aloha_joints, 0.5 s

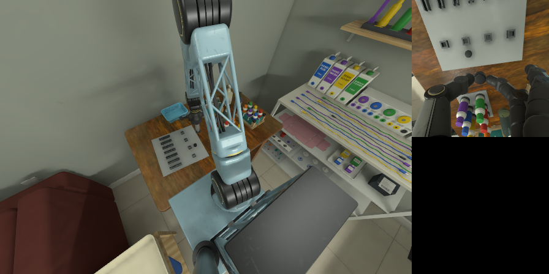R joints 11 31 -4 127 6 22 -1, 549 -125 163, 0 0 -100, 95 -32 0, 23, tips 0 -25 175, 30 100 174, 0 22 177, -30 100 173. Torso joints 568. Camera -1 164 948, 47 -32 -82, -56 -83 0
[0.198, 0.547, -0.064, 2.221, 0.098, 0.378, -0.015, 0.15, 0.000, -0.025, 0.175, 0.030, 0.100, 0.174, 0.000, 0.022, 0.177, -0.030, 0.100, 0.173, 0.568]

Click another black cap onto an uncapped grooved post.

[0.402, 0.578, -0.002, 2.003, 0.006, 0.555, -0.321, 0.05, 0.000, -0.022, 0.174, 0.030, 0.100, 0.174, 0.000, 0.017, 0.176, -0.030, 0.100, 0.173, 0.568]
